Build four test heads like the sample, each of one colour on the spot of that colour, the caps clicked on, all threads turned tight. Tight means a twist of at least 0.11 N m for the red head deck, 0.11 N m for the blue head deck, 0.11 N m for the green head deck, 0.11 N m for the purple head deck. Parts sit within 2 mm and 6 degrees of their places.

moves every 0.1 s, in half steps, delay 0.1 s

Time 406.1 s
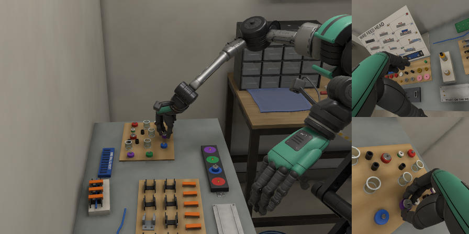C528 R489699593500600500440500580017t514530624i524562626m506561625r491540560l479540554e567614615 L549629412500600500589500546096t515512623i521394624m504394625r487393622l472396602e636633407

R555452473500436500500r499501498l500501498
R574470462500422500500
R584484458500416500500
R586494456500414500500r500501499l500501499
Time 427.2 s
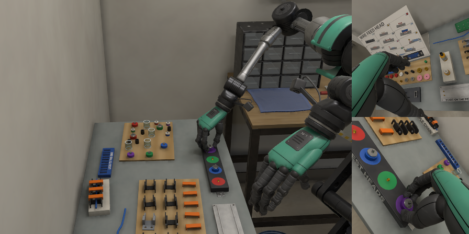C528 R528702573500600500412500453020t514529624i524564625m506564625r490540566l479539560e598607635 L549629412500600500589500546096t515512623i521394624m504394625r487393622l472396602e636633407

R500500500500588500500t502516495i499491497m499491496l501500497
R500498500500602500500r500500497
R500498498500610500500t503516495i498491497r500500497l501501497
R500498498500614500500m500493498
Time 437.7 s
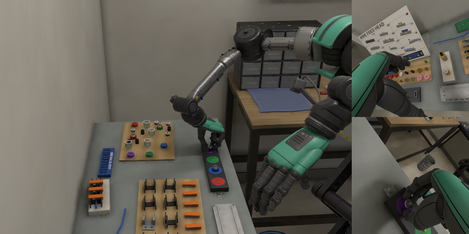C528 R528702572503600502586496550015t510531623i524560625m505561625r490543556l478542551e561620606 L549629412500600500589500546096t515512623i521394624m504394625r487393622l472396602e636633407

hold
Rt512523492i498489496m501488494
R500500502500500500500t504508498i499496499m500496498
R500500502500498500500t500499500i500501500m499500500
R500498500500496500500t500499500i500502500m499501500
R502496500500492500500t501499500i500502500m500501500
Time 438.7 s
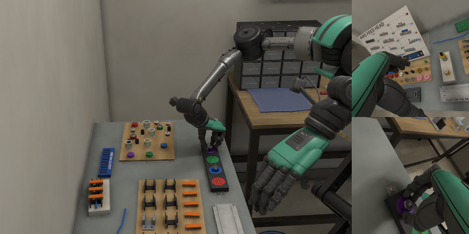C528 R528702573503600502575496566026t511526623i524566625m504567626r490543557l478542552e561620606 L549629412500600500589500546096t515512623i521394624m504394625r487393622l472396602e636633407

R502500498500414500500t503500501r500499503l501498506
R500502500500436500500i500501500r500497504
R500502500500466500500t501501500r500498504l500500502
R500502500500486500500i500501500r500499504l500500502
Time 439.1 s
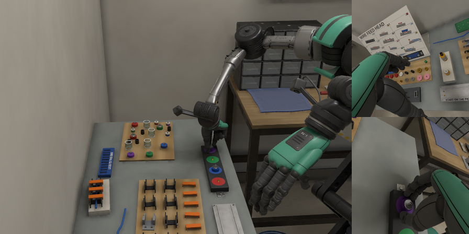C528 R528702572501600503531497595029t515525624i524568625m506569626r490540563l478540558e562619608 L550629412500600500589500546096t515512623i521394624m504394625r487393622l472396602e636633407

Rr500500502
Rr500501501
Rl501499501
Rt500504500i500495500m500494500
hold
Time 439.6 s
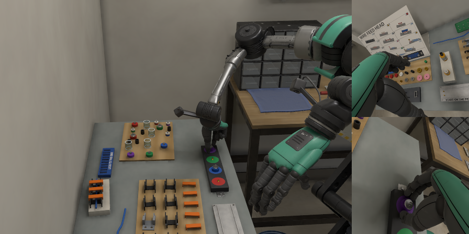C528 R528702572501600503528497596028t515525624i524569625m506569626r490540566l479539560e562619608 L549629412500600500589500546096t515512623i521394624m504394625r487393622l472396602e636633407

Ri500494500m500494500
Rt500504500i500494500m500499500
Rt500504500i500494500
Rt501505499i499497499m500495498
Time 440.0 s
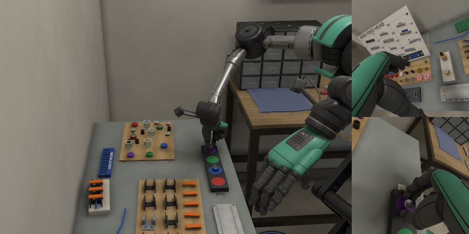C528 R528702572501600503528497596020t515528625i524562626m506564626r490540566l479539560e562619608 L550629412500600500589500546096t515512623i521394624m504394625r487393622l472396602e636633407

Rt502518495i498492497m500489496r500500498l500500498
Rt503529488i497486494m499484493r500500497
R502502500502508500500t504533486i498484494m499483492r500500497l501500497
R502502500502522500500t504533486i498483494m499482492r500500497
R502500502500532500500r500500497l501501497
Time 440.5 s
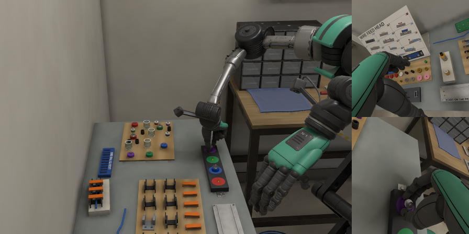C528 R528702572501600503531496595016t515531624i525561625m506562625r490540563l479539557e562619608 L549629412500600500589500546096t515512623i521394624m504394625r487393622l472396602e636633407

R500500502500536500500r500500497
R500502502500536500500i496485494r500500497l500500498
R502502502500536500500r500501497l500500498e494498492
R502502500500536500500
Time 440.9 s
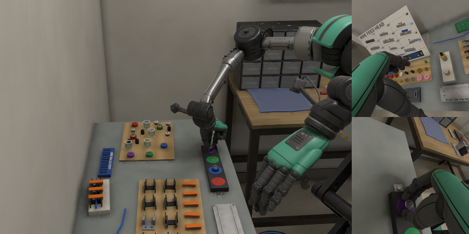C528 R528702572502600503553496585015t512530624i525558625m507563626r490540559l479540554e561620607 L549629412500600500589500546096t515512623i521394624m504394625r487393622l472396602e636633407

R502502500500536500500t509533486i496487495r500501498l500501498
R502502500498530500500
Rt512532486m498481491r499501499
hold
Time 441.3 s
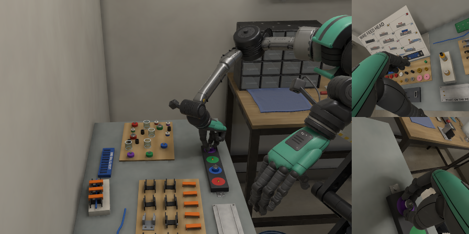C528 R528702573502600502570497572015t509531624i525558625m506563626r491541557l479541552e560620606 L549629412500600500589500546096t515512623i521394624m504394625r487393622l472396602e636634407

Rt514532486i496486494r499501499l500501499
hold
Rt511524491i497489495m501486494
R502500502t503509498i498496499m501495498
R502500502500500500500t499499500i499500500m500501500r500500501l500499501
Rt499499500i500501500m500502500
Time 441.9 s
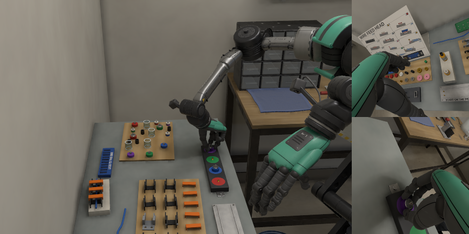C528 R528702572502600502570497572015t510531624i526559625m504562626r490542556l478542551e560620606 L549629412500600500589500546096t515512623i521394624m504394625r487393622l472396602e636634407

Rt500499500i500501500m500502500
R502496500t501499500i500502500m500503500
R502490500t502495500i500507500m500505500r500499501l501500501
R500476500t504495500i499509500m501504500r500500503l500500503
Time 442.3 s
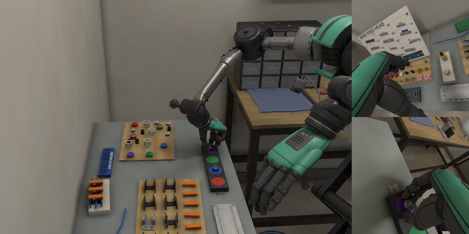C528 R528702573502600502570497572020t509528624i526561626m504565626r490542557l478541552e561620606 L549629412500600500589500546096t515512623i521394624m504394625r487393622l472396602e636634407

R496462502500498500500t505497501i499506500m502503500r500499504l501499503
R474454509500482500500t504500501i499502500
R449454519500462500500t502501500r500498504l500500502
R419466528498444498500l500500502
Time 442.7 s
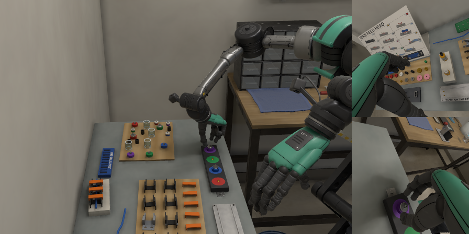C528 R526696573502600502567497574031t514524625i524569626m505569626r490541561l478540555e561618608 L549629412500600500589500546096t515512623i521394624m504394625r487393622l472396602e636634407

R402480535498434500500r500499503
R392490542500428500500m501500499r500500502l501500502
R390494542500428502500i499500500
R390496540498428502500r500501501
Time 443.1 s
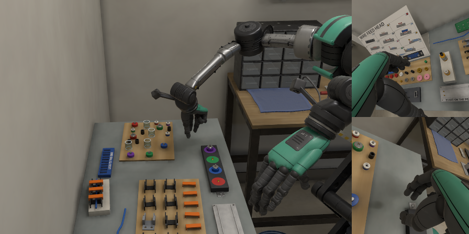C528 R508691580502600501530498595030t515525624i524569626m506569626r490539565l478540558e560616606 L549629412500600500589500546096t515512623i521394624m504394625r487393622l472396602e636634407

R390498540498426502500r500501501l500500501
R390500540500426502500
R390504542500426502500l500499501e498494496
R390508542498426504500
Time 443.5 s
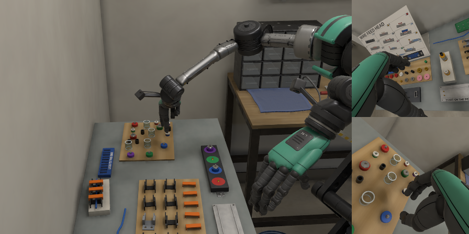C528 R486690588502600501481500598030t515525624i523569625m507569625r490540566l478540559e559615605 L549629412500600500589500546096t515512623i521394624m504394625r487393622l472396602e636634407

R392510540498428504500
R408518533498436504500
R425522526498448504500
R451524517500462504500
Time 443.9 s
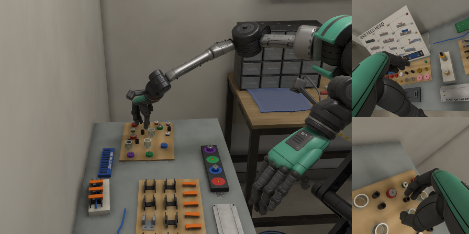C528 R466692596502600500438501578030t515525624i523569625m507569625r490540566l478539560e558616602 L549629412500600500589500546096t515512623i521394624m504394625r487393622l472396602e636634407

R472522509500476504500
R490514503500488504500
R498506502
hold
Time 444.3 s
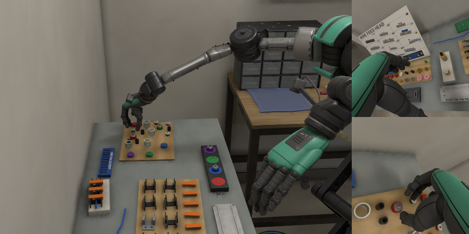C528 R459697598500600500424500565030t515525624i523569625m507569625r490540566l478539560e556619599 L549629412500600500589500546096t515512623i521394624m504394625r487393622l472396602e636634407

R500500500500500500500
R500500500
hold
R502504500
R502512498
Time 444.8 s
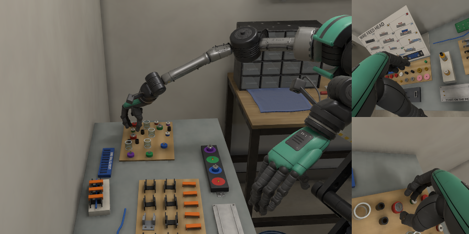C528 R459697598500600501424499565030t515525624i523569625m507569625r490540566l478539560e556619599 L549629412500600500589500546096t515512623i521394624m504394625r487393622l472396602e636634407

R502522496
R500528496
R500528498
R500526500
